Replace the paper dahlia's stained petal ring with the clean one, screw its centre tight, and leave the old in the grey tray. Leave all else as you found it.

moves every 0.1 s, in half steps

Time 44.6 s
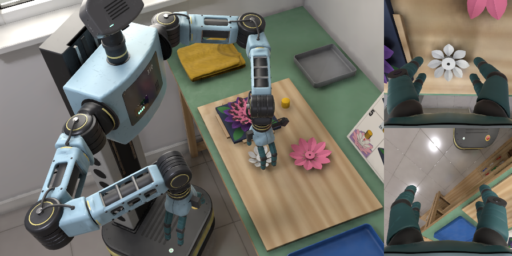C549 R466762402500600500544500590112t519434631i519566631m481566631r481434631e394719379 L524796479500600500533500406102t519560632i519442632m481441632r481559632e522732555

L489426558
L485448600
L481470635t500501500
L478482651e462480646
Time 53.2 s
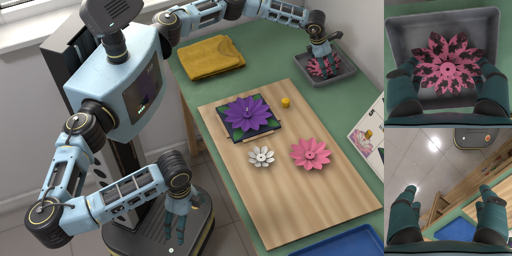C549 R466762402500600500544500590112t519434631i519566631m481566631r481434631e394719379 L596805585525597506523500403108t519562631i519437631m481437631r481561632e509731593

Li500496500r500506499
Lt499501500r500502499
L498488501
L498466501
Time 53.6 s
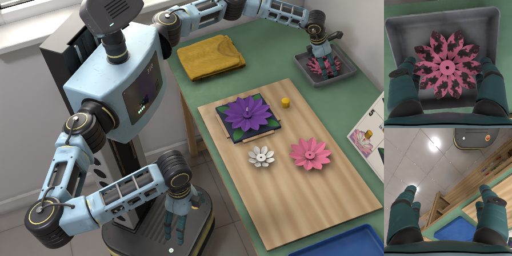C549 R466762402500600500544500590112t519434631i519566631m481566631r481434631e394719379 L596804585525597506523500403112t518567631i519433631m481434631r481566631e509731593

L485444496t500499500
L464428488
L430432477499498503500
L393450464498498505500
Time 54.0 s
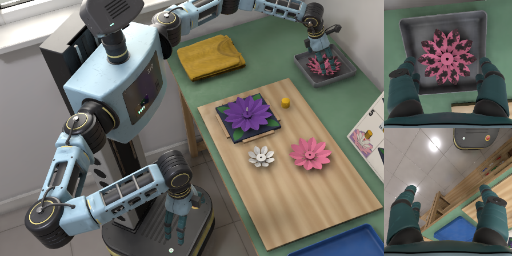C549 R466762402500600500544500590112t519434631i519566631m481566631r481434631e394719379 L591795584525597506523500403112t518566631i519433631m481434631r481566631e504727599

L368470453497496508500
L353482445496496511500
L357488430497496512500
L369490409495496513500
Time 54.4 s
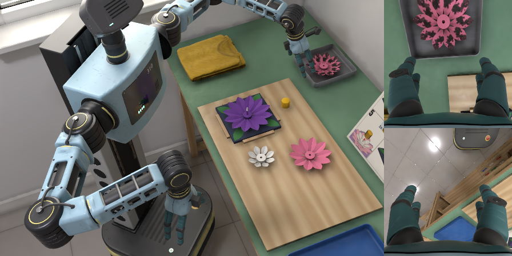C549 R466762402500600500544500590112t519434631i519566631m481566631r481434631e394719379 L569790575522597505525500403112t518566631i519433631m481434631r481566631e492724610

L400492383495496513500
L436496362496496515500
L469500349498496514500
L495502341497496512500e597506415
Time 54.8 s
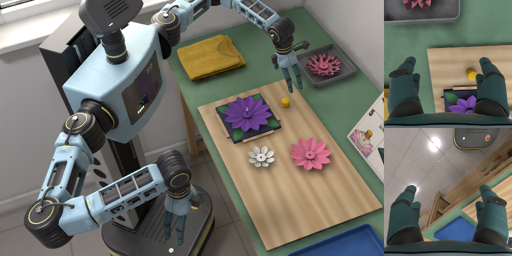C549 R466762402500600500544500590112t519434631i519566631m481566631r481434631e394719379 L557790554515599504527500404112t518566631i519433631m481434631r481566631e496725607

L509500339496496511500
L515498338495498509500
L515498338497498508500
L517500338497498508500
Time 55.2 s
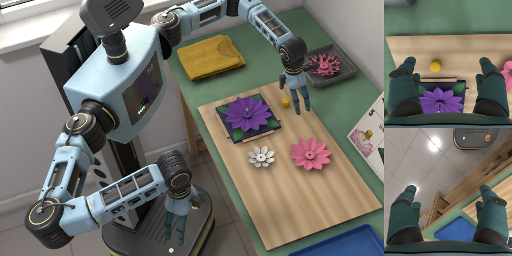C549 R466762402500600500544500590112t519434631i519566631m481566631r481434631e394719379 L559790527508600503529500404112t518566631i519433631m481434631r481566631e512726589

L518502339496496506500
L518502339494496507500
L519502341494496507500
L518502344496496506500
